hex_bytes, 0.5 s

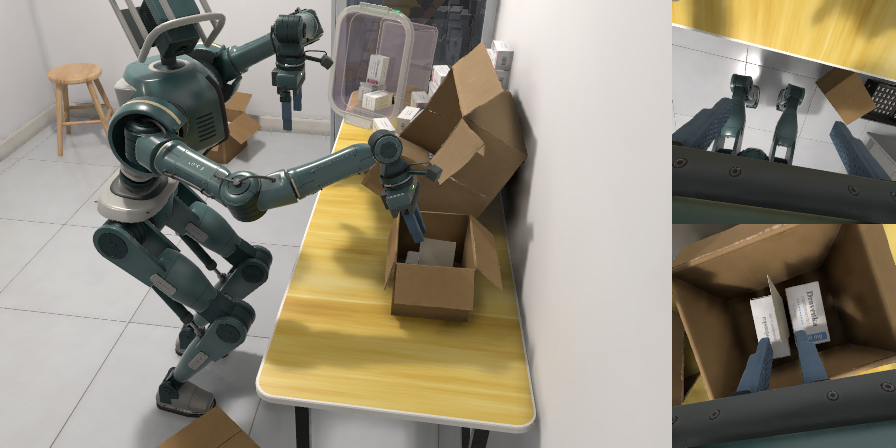R 187 729 1069, 40 91 -15, -25 -5 -97, 27. L -100 594 1376, 0 100 0, -14 0 -99, 110. Camera 873, 1 55 83, 100 -1 0

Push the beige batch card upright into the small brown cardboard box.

5EB80D357800800800B6B800800800800800800000
